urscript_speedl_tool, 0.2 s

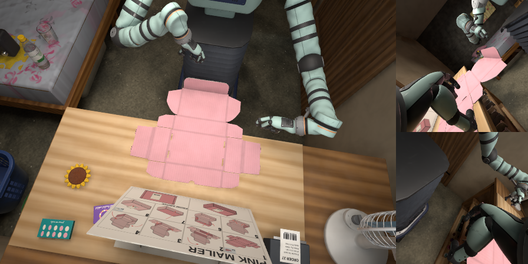R 7 760 638, -20 98 7, 93 21 -31, 31, tips 13 9 93, 13 70 93, 5 37 62. L 276 770 345, -42 91 6, 90 42 -13, 34, tips 13 -7 93, 12 -71 93, 5 -37 62. Base. Camera 1600, 4 92 39, 100 -5 0

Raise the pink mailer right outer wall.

speedl(in_tool([0.003, 0.000, -0.001, 0.00, 0.00, 0.00]), a=5) # right
rq_move(149) # right
set_thumb([0.000, 0.000, 0.000]) # right
set_index([0.000, 0.000, 0.000]) # right
set_middle([0.000, 0.000, 0.000]) # right
speedl(in_tool([0.003, -0.001, -0.002, 0.00, 0.00, 0.00]), a=5) # left
rq_move(148) # left
set_thumb([0.000, 0.000, 0.000]) # left
set_index([0.000, 0.000, 0.000]) # left
set_middle([0.000, 0.000, 0.000]) # left
set_base([0.011, 0.000, 0.00])
